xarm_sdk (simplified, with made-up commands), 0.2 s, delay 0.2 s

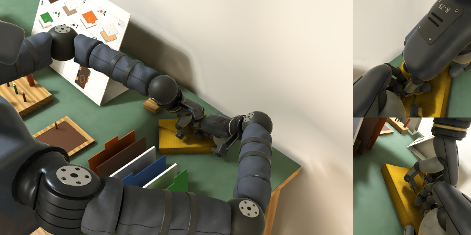R 551 -148 17, 1 23 -97, 2 97 23, 24, tips 16 20 107, 16 74 108, 6 43 74, -10 40 66, -21 39 59. L 549 -88 25, -11 -1 -99, -99 0 11, 14, tips 17 -26 106, 17 -67 107, 6 -43 74, -10 -40 66, -22 -39 60. Camera -185 -735 1033, 52 50 -69, 68 -73 -1
right.set_servo_cartesian([551.3, -147.8, 16.5, 166.9, 0.1, 178.8])
right.set_gripper_position(211)
right.move_thumb(16.1, 19.8, 106.6)
right.move_index(16.3, 73.8, 107.9)
right.move_middle(6.2, 43.4, 73.8)
right.move_ring(-9.8, 40.1, 66.0)
right.move_little(-21.3, 39.1, 59.4)
left.set_servo_cartesian([548.9, -87.7, 25.2, 173.4, -0.5, -90.1])
left.set_gripper_position(125)
left.move_thumb(16.9, -26.0, 106.3)
left.move_index(17.4, -66.9, 106.9)
left.move_middle(6.3, -43.2, 74.0)
left.move_ring(-9.8, -40.1, 65.9)
left.move_little(-21.5, -39.2, 59.5)

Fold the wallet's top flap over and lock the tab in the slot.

right.set_servo_cartesian([572.9, -169.0, 23.8, 160.8, -0.4, 167.9])
right.set_gripper_position(212)
right.move_thumb(16.0, 19.9, 106.5)
right.move_index(16.4, 74.2, 108.4)
right.move_middle(6.2, 43.4, 73.9)
right.move_ring(-9.9, 40.2, 66.1)
right.move_little(-21.3, 39.1, 59.6)
left.set_servo_cartesian([549.2, -87.7, 21.9, 173.0, -0.4, -90.2])
left.set_gripper_position(127)
left.move_thumb(17.0, -25.8, 106.3)
left.move_index(17.0, -67.5, 107.9)
left.move_ring(-9.9, -40.1, 66.7)
left.move_little(-21.3, -39.1, 60.2)
